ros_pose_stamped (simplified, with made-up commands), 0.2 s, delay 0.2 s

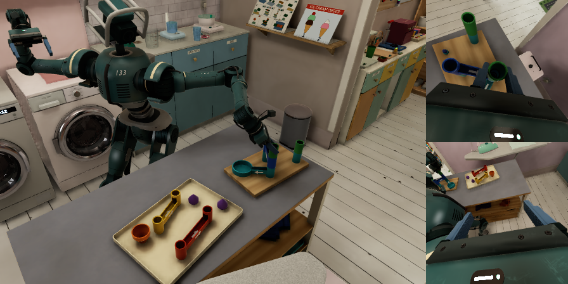R 266 -245 473, 41 73 -55, 89 -46 5, 110. L 82 749 170, -27 60 -75, 91 41 0, 35. Base. Camera 1092 899 889, -76 -32 -57, -39 92 1
right_pose: {position: {x: 0.2655, y: -0.2453, z: 0.4730}, orientation: {x: -0.747, y: -0.467, z: -0.414, w: 0.227}}
right_gripper: {position: 0.1100}
left_pose: {position: {x: 0.0818, y: 0.7492, z: 0.1696}, orientation: {x: -0.507, y: -0.786, z: -0.192, w: 0.297}}
left_gripper: {position: 0.0351}
base: {forward: 0.0000, left: 0.0000, turn_left: 0.000}

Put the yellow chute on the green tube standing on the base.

right_pose: {position: {x: 0.2657, y: -0.2457, z: 0.4735}, orientation: {x: -0.747, y: -0.467, z: -0.414, w: 0.227}}
left_pose: {position: {x: 0.0819, y: 0.7491, z: 0.1697}, orientation: {x: -0.507, y: -0.786, z: -0.191, w: 0.297}}
left_gripper: {position: 0.0608}
base: {forward: 0.0000, left: -0.0001, turn_left: 0.000}
